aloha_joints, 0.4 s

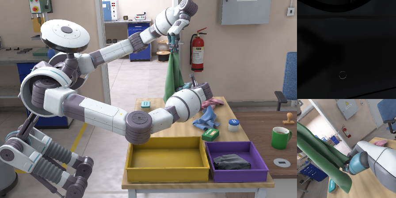R joints 111 23 -72 73 139 -64 4, 757 147 163, -76 53 -37, 57 82 0, 0, tips 23 47 154, 33 63 155, 7 58 153. L joints 139 33 -67 71 131 -111 -65, 730 139 405, 0 0 -100, 57 82 0, 0, tips 24 -45 154, 32 -63 155, 7 -59 154. Torso joints 282. Base. Camera 621 -1490 757, -3 93 -37, 100 2 -3
[2.426, 0.569, -1.175, 1.239, 2.290, -1.941, -1.140, 0.00, 0.024, -0.045, 0.154, 0.032, -0.063, 0.155, 0.007, -0.059, 0.154, 1.935, 0.399, -1.249, 1.272, 2.431, -1.110, 0.070, 0.00, 0.023, 0.047, 0.154, 0.033, 0.063, 0.155, 0.007, 0.058, 0.153, 0.282, 0.000, 0.000, 0.000]

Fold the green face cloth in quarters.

[2.426, 0.568, -1.175, 1.238, 2.290, -1.942, -1.141, 0.00, 0.025, -0.076, 0.141, 0.028, -0.041, 0.145, 0.007, -0.052, 0.149, 1.935, 0.394, -1.248, 1.267, 2.429, -1.111, 0.069, 0.00, 0.025, 0.078, 0.142, 0.028, 0.043, 0.146, 0.007, 0.051, 0.149, 0.282, 0.000, 0.000, 0.000]
